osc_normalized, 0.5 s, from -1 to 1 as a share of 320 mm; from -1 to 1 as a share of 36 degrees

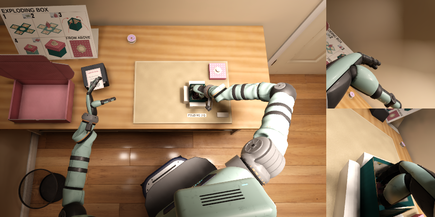R 395 -360 825, 0 0 -100, 96 26 0, 27, tips 13 18 104, 18 57 105, 3 58 105. L 552 18 1168, 0 -99 15, -99 -1 -11, 81, tips 13 10 103, 18 -89 104, 3 -89 105. Base. Camera 149 46 2114, 21 -16 -96, -59 -81 1

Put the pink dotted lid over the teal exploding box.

[0.001, -0.004, 0.187, 0.029, -0.021, -0.070, 0.14, 0.000, -0.004, 0.000, 0.000, 0.014, 0.000, 0.000, 0.013, 0.000, 0.000, 0.000, 0.000, 0.000, 0.000, 0.000, -1.00, 0.000, 0.000, 0.000, 0.000, 0.000, 0.000, 0.000, 0.000, 0.000, 0.000, 0.000, 0.000]
